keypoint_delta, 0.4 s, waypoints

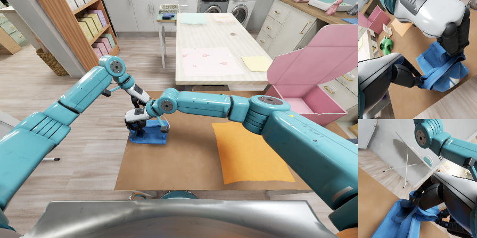R -189 444 268, -30 96 0, -96 -30 0, 0, tips 15 40 122, 16 54 123, 7 45 63. L -191 448 379, -30 95 1, -95 -30 0, 0, tips 14 -41 125, 16 -55 126, 7 -45 63. Base. Head 0 54. Camera 1363, 0 81 58, 100 0 0

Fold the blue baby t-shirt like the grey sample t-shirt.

R516504501489497498489495497t502513495i502488495m500500500 L515503499485493500492498500t502480492i504520491m500500500 B500500500
